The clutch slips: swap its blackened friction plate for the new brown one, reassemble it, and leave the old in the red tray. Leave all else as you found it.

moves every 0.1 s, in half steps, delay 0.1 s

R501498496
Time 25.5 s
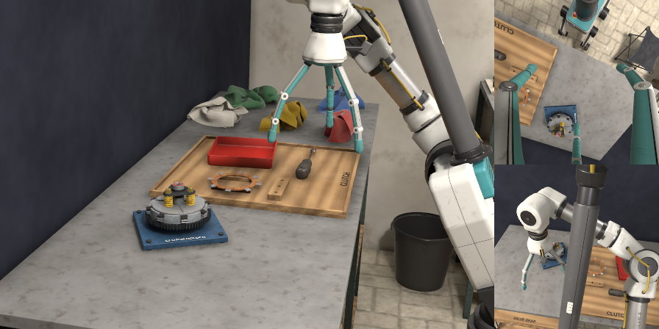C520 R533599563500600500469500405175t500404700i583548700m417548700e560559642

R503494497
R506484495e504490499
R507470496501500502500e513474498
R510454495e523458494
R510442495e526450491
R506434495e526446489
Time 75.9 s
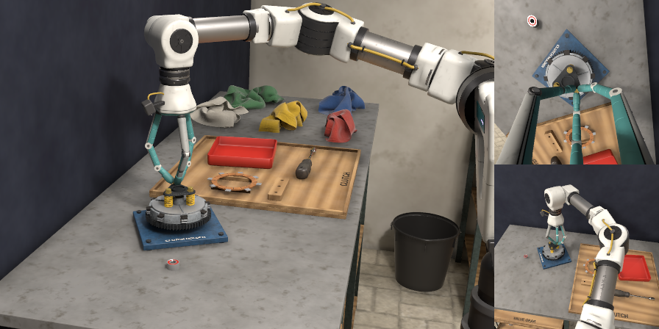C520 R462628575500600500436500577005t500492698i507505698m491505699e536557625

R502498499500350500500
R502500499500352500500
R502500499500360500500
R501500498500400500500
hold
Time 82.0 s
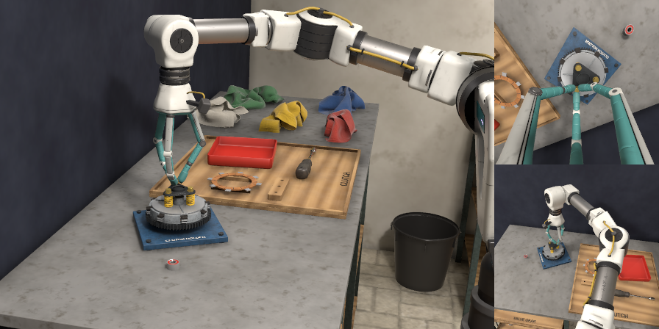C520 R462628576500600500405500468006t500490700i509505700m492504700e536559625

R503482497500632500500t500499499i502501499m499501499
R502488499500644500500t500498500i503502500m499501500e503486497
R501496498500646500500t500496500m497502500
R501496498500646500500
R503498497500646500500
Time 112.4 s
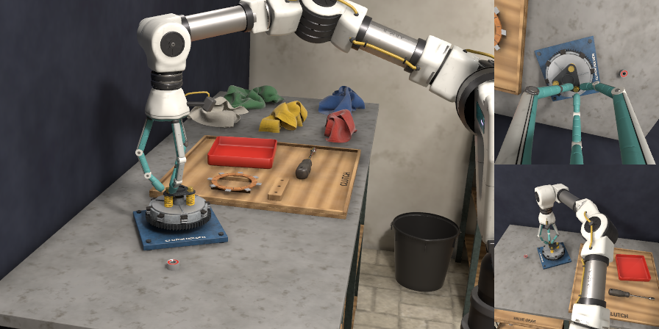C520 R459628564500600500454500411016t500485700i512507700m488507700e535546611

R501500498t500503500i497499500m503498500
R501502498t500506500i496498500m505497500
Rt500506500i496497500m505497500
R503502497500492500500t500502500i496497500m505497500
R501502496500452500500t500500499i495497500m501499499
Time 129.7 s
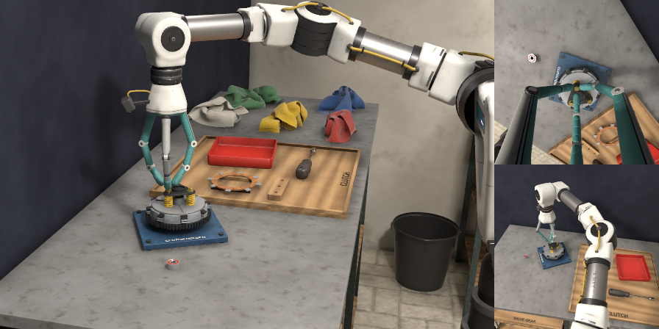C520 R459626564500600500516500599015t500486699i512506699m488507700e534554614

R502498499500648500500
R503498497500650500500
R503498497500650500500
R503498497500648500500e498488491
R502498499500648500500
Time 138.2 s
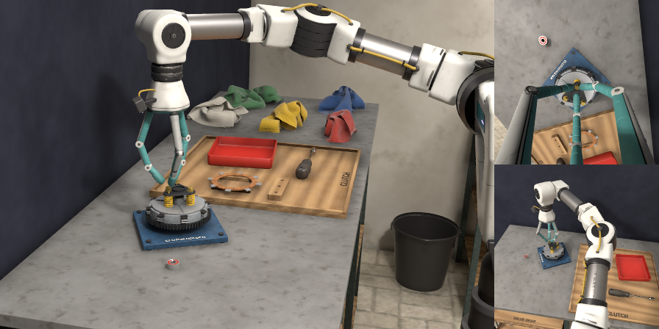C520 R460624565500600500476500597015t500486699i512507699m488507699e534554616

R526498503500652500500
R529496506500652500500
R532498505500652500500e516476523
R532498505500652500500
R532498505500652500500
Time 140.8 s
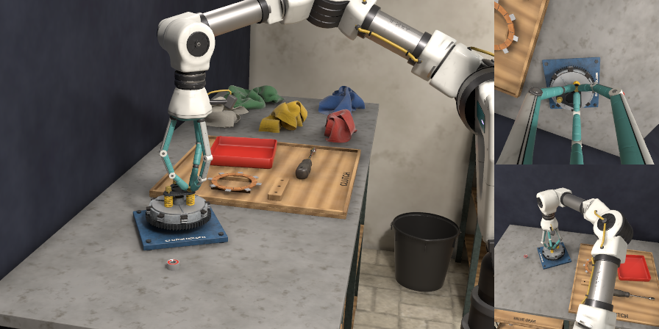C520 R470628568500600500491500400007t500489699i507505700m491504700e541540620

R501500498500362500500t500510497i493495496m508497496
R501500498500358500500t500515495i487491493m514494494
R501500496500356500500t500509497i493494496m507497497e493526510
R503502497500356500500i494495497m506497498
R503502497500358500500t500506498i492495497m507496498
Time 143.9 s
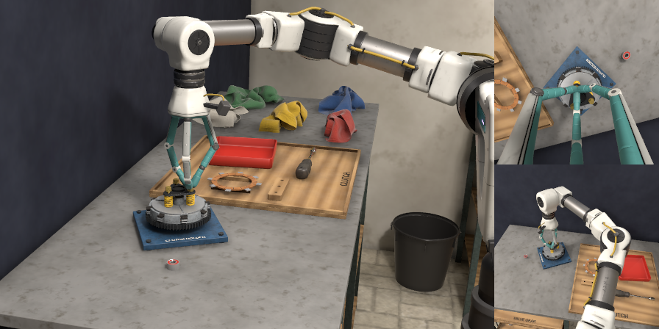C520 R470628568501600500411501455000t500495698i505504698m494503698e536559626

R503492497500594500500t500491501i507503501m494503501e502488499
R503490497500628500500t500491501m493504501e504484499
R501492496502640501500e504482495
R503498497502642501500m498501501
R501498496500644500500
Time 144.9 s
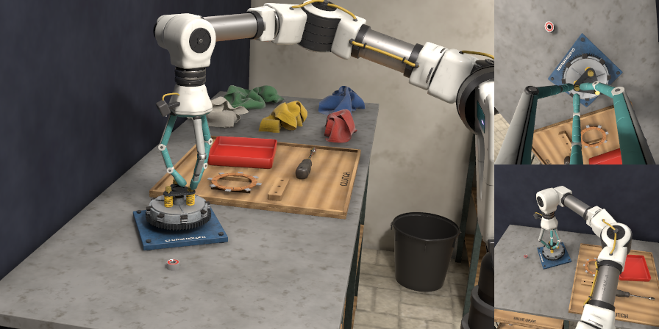C520 R470627568500600500477500597016t500486699i512507699m487507700e538554626

R501496496500644500500
R503498497500644500500e502484494
R502498499500644500500
R502498499500644500500
R502496499500644500500
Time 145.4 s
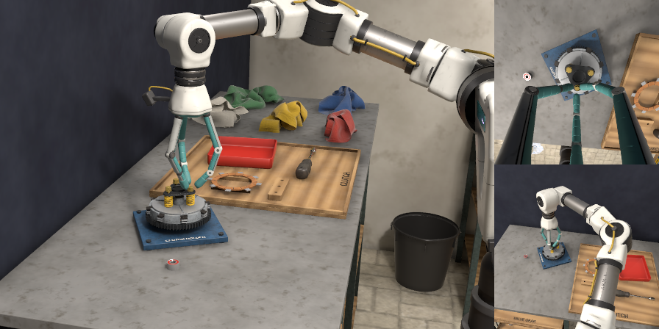C520 R470627568500600500574500567016t500486699i512507699m487507700e539550625

R502498499500644500500e503482490
R501498496500644500500
R501498496500644500500
R501498496500644500500
R502498499501644498500
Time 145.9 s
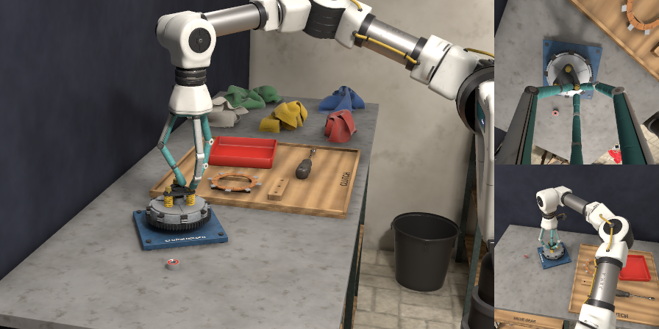C520 R470626567499600500594500467016t500486699i512507699m487507700e540545623

R502498499501644498500e504480487
R502498499500644500500
R501498496502644501500
R501504496500644500500
R501506496500636500500
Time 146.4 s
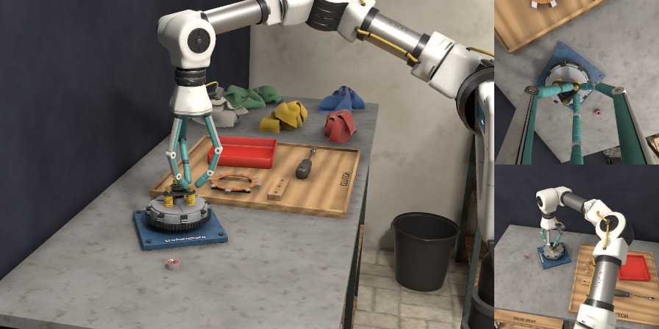C520 R470627567500600500516500401016t500486699i513507699m487507700e541540620

R502506499500596500500
R502502499500550500500
hold
hold
hold
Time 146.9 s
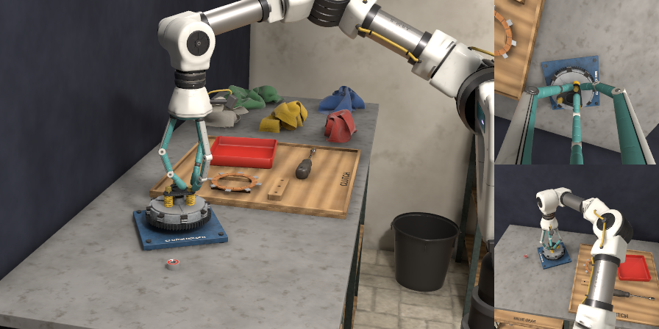C520 R470628567500600500464500407016t500486699i513507699m487507700e541539619

R501500498t500502500i498499500m503499500
Rt500504500i496498500m505498500
R502502499t500504500m505497500
R502502499500492500500t500504500i496498500m499500500
R502500499500452500500t500499500i496498500
R503500497500408500500t500499500i496498500m497501500
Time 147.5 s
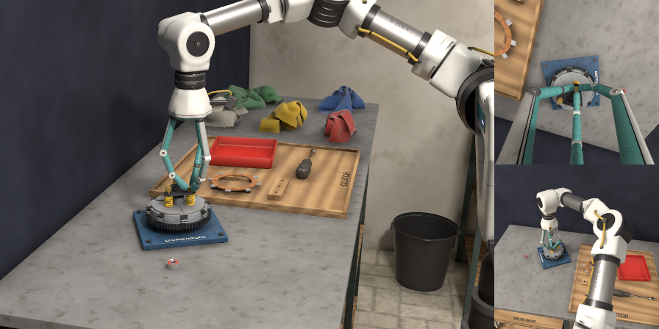C520 R470628568500600500467500406008t500490699i508505699m491506699e541540620

R501500496500374500500t500504499i497498499m506497499e493524510
R501498498502360501500t500510497i491494496m512493496
R501498498502356501500t500514495i486490493m517491493
R501498498500356500500i486490493m515490494
R501500498500356500500t500511496i489491494m510491495
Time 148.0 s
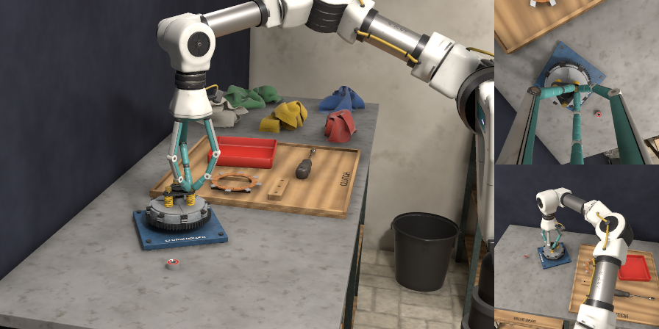C520 R470628567500600500556500417000t500493698i504503698m495504698e540544622

R501504498500356500500t500507498i491494496m509494496
R499504498500356500500t500508497i489493495m511493495e495524511
R499504496500356500500
R499504496500356500500
R499504496500356500500
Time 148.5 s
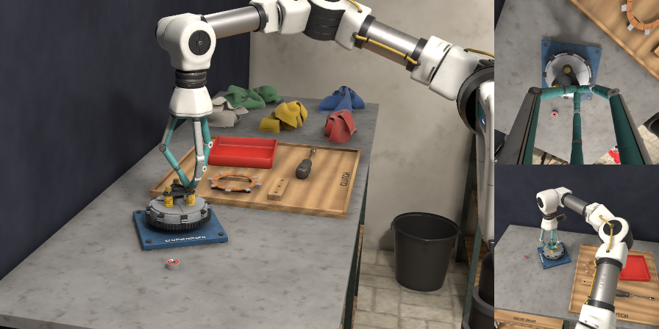C520 R470628568500600500600500509000t500494698i505504698m495504698e539549624

R501504496500356500500
R501504496500356500500e496522507
R502504494500356500500
R502504494500356500500
R502504494500356500500
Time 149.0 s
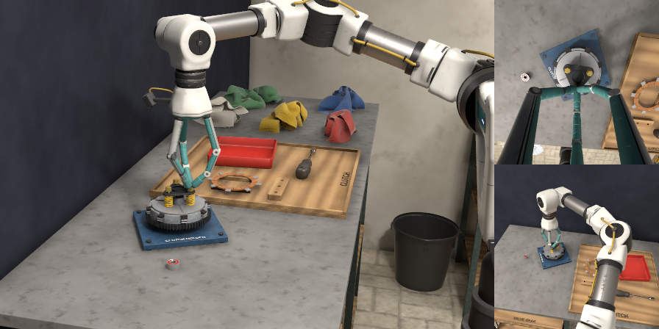C520 R470628568500600500531500595000t500494697i505504698m495504698e538553625

R502504494498356499500e496518505
R502504494498356499500
R502504494500356500500
R504504495500354500500
R504504493500354500500
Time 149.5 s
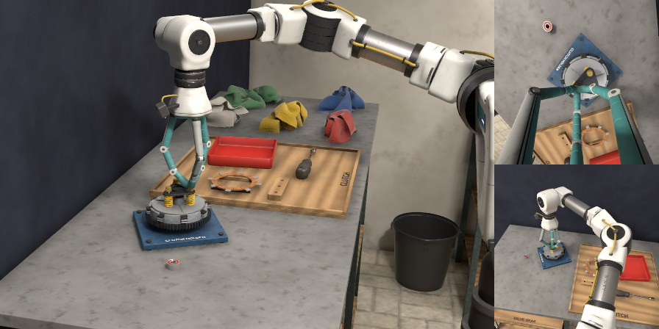C520 R469628568500600500440500580000t500494698i504504698m495504698e537556626

R504504495501356498500
R504504495501356498500
R504504495501356498500e496514499
R506504495500362500500
R505504497500402500500
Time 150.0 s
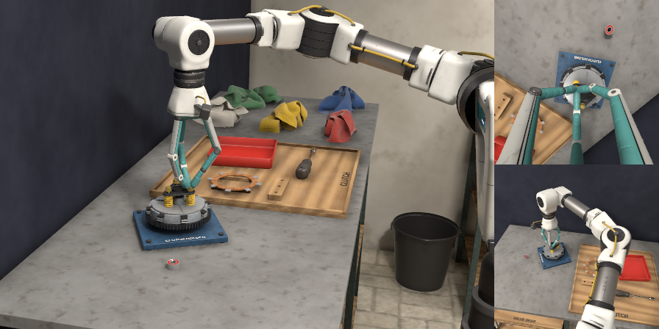C520 R469628568500600500401500486000t500494698i504504698m495504698e537559626

hold
hold
hold
hold
R503502497t500508497
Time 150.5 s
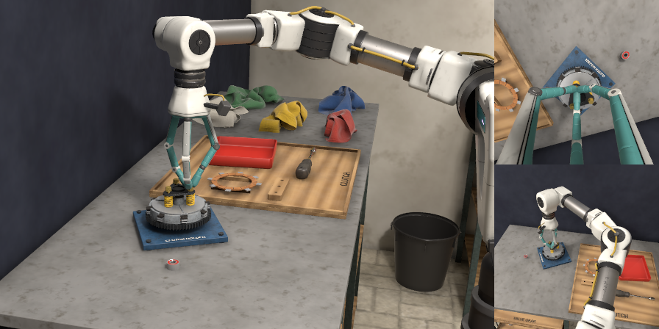C520 R470627568500600500411500455000t500494698i504504698m495504698e537559627

R503498497501508498500t500504499i493494497m508495497
R503494497501548498500t500497501i502499500m499500500
R505490497500594500500t500492502i508503501m494503501
R505490497502628501500m493504502
R503492497502640501500t500495501e505484497
R501496496500642500500
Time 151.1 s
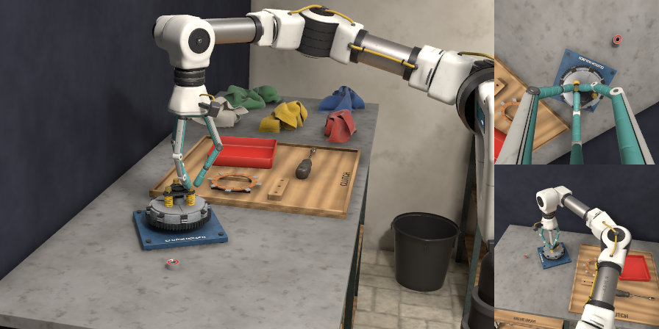C520 R470626568500600500400500506014t500486699i511506699m489507699e537557626

R501498498500644500500m499500500
R502498499500644500500
R502498499500644500500
R503498497500644500500e501488496
R503498497500644500500
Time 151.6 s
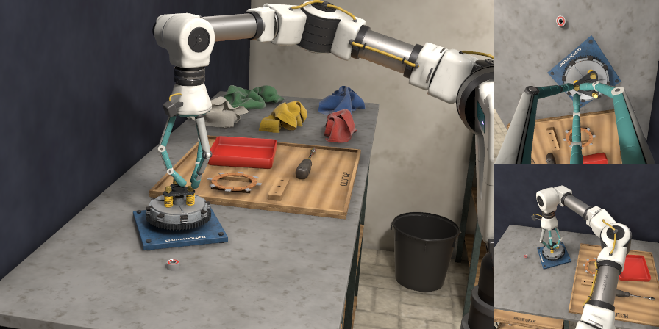C520 R470626568500600500457500590016t500485700i512507699m487507700e538554626

R502498499500644500500
R501498498500644500500
R501498498500644500500e502482494
R501498496502644501500
R503496497502644501500
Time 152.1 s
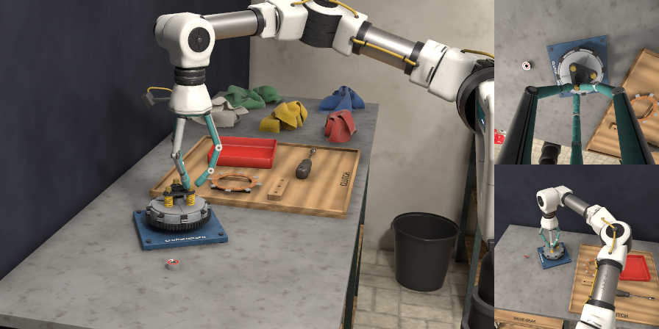C520 R470627568500600499559500581016t500485700i512507699m487507700e539550625

R503498497500644500500
R502498499500644500500
R501498498500644500500
R502498499500644500500e503482490
R501498496500644500500
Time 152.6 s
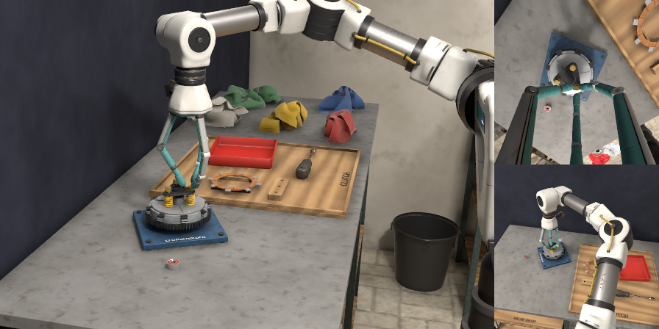C520 R470626568500600500599500488016t500485700i512507699m487507700e540547624

R503498497500644500500
R503498497500644500500
R501498498500644500500e504476485
R501498498500642500500
R501504498500644500500
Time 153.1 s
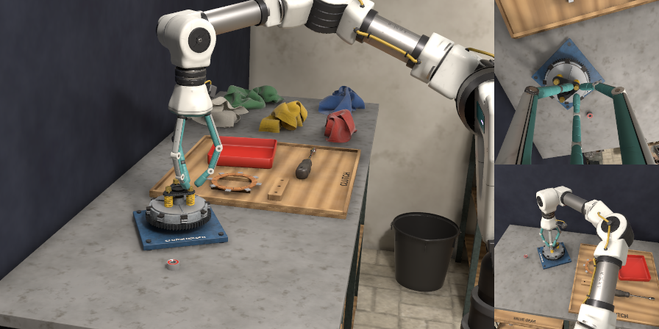C520 R470627567500600500537500407016t500485700i512507699m487507700e541541621

R503508497500636500500
R502508499500596500500
R502502499500550500500
hold
hold
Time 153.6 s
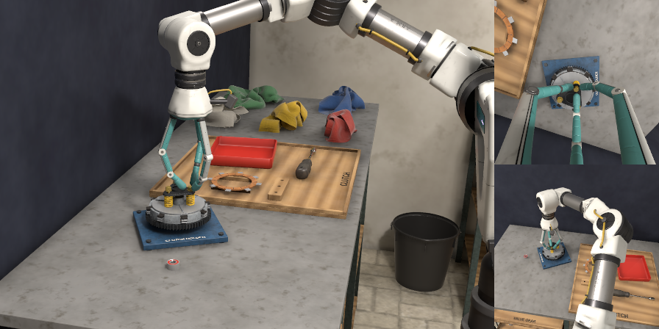C520 R470628568500600500465500406016t500485700i512507699m487507700e542538619

hold
R501498496500464500500
R501498498500426500500
R501500498500398500500
R502498499500398500500
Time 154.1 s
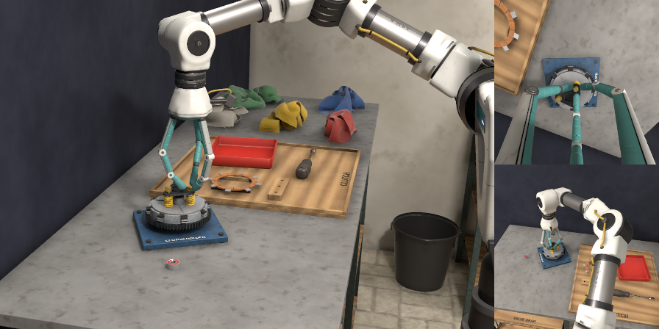C520 R470628567500600500489500401016t500485700i512507699m487507700e541541621

R503498497502426501500
hold
hold
R502498499500498500500
hold
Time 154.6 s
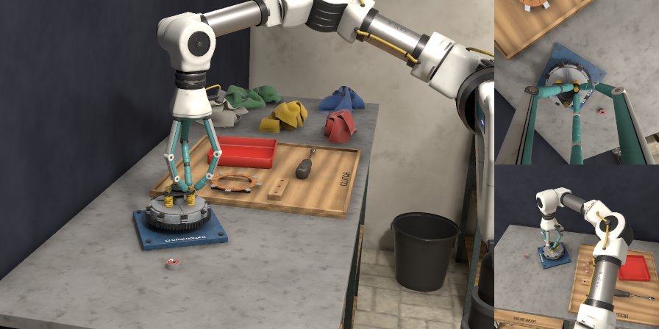C520 R470628567500600500529500404016t500485700i512507699m487507700e541542621

hold
Rt500503500i498499500m503499500
R501500496t500505500i496498500m505497500
Rt500505500
R501500498500492500500t500501500i496498500m505497500
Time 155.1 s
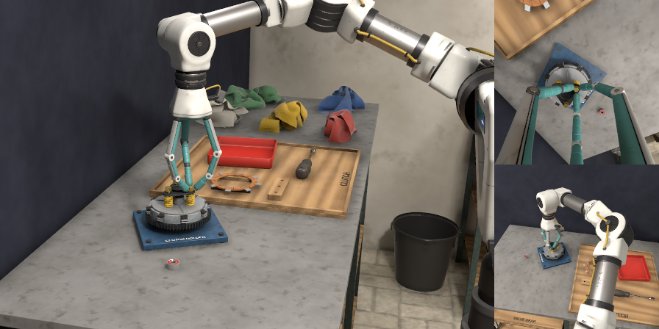C520 R470628568500600500529500404009t500489700i509505699m491505700e540542622

R502500499500450500500i496498501m501500500
R502500499500404500500t500505499i497498499m504497498
R502500499500368500500t500510497i492495496m510494496e492522506
R501498496500354500500t500512495i488492493m515492493
R501498496500350500500t500512495i488491494m516492493
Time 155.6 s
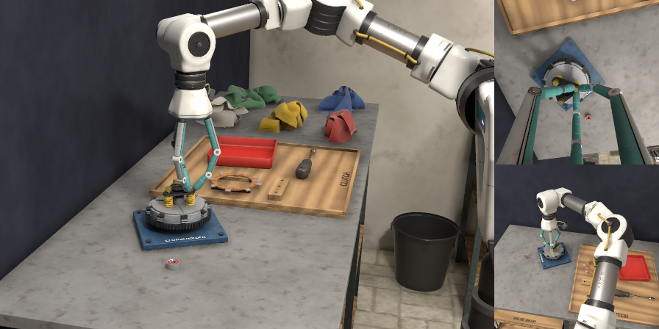C520 R470628568500600500575500434006t500491700i507505699m492504700e540545623

R501498496500350500500t500510496i490492495m514493494
R501498496500350500500t500511496i488491494m515493494
R503498497499350502500t500512496i486490493m516491493
R503498497499350502500e495522509
R503498497499350502500
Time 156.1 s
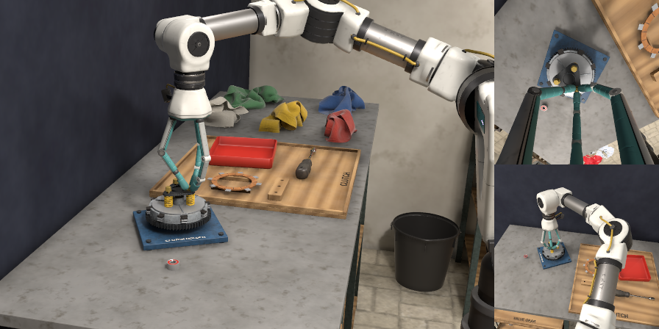C520 R470628568500600500593500538005t500491699i508505699m493505699e539551625

R501498496502350501500
R501498496500350500500
R501498496500350500500
R501498496500350500500e496514501
R503498497500350500500
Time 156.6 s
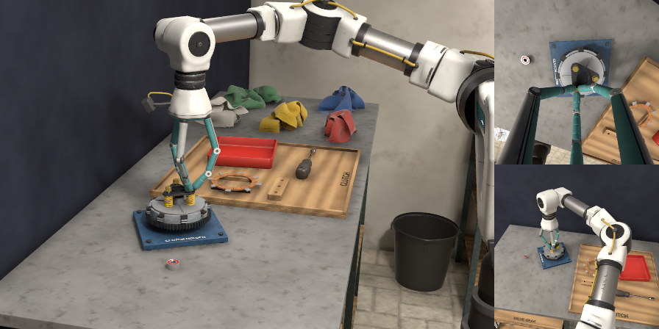C520 R470628568500600500507500600005t500492699i507505699m493505699e538555626

R501498496500350500500
R501498496500350500500
R501498496500350500500t500510496i486488493m516491493
R503498497500350500500
R503498497500350500500
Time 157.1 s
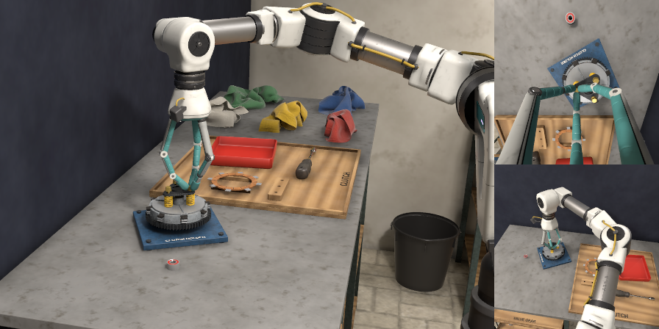C520 R470628568500600500414500551005t500491699i507505699m492505699e537558626

R503498497500350500500e498512501
R503498497500358500500
R503498497500400500500
R503500497500448500500
hold
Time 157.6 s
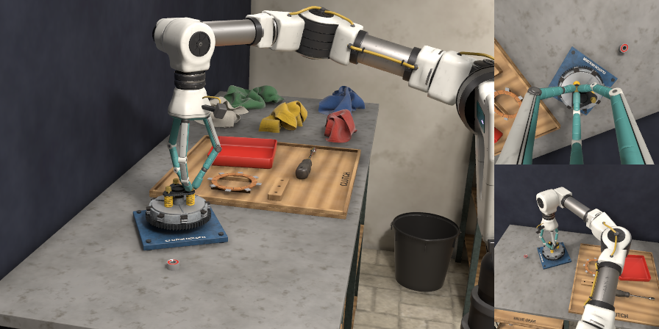C520 R470628568500600500409500458005t500491699i507505699m492504699e537559627

R503498497500496500500
Rt500511497i487489494m517492493
hold
Rt500508498i490492496m513494495
R503494497t500503499i497497499m504498499
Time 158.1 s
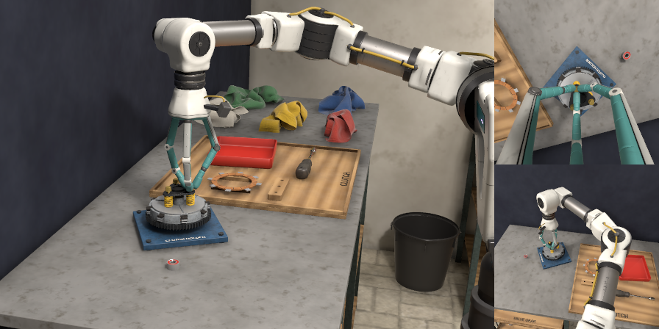C520 R470628568500600500411500454005t500491699i507505699m492505699e537559627

R503490497500510500500t500500499i500501500m499500500
R503486497500550500500t500499500i501501500m499500500
R501484496502598501500t500498499i502501499m499500499
R501488498502632501500t500497500i503501500m499501500
R501494498500646500500m497502500e501486496
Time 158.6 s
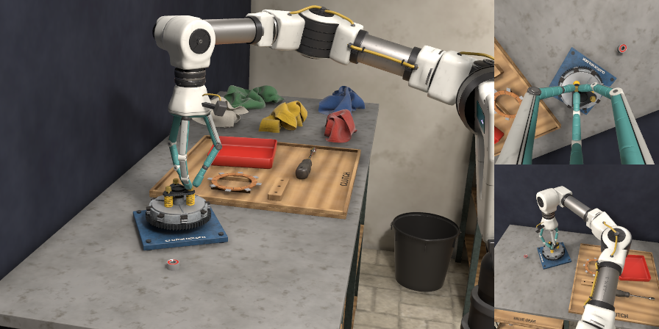C520 R470626568500600500401500487009t500489699i509506698m490505699e537558626

R502498499500648500500t500498501i502501501
R502498499500650500500i502501501
R503496497500650500500
R501498496500650500500t500499500
R502498499500650500500e503484497
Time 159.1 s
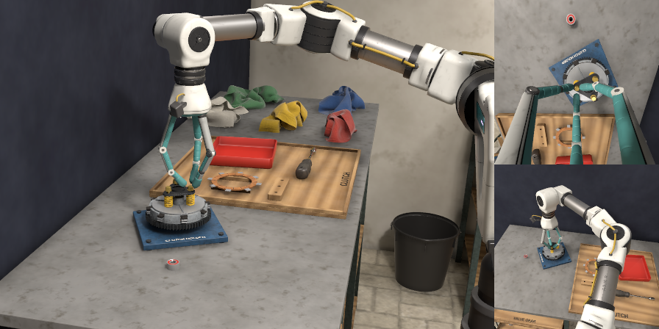C520 R470626567500600500444500583015t500486699i512507700m488507700e537555626

R502498499500650500500
R502496499500650500500
R503498497500648500500
R501498498502648501500
R501498498502650501500
